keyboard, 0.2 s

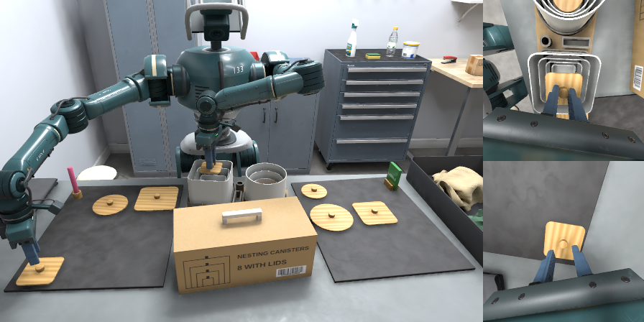R -516 620 618, 0 100 0, 44 0 -90, 33. L -98 552 959, 1 100 0, -28 0 -96, 18. Base. Camera 696, 0 49 87, 100 0 0

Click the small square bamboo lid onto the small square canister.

R> f1 L> d1 f34 x9
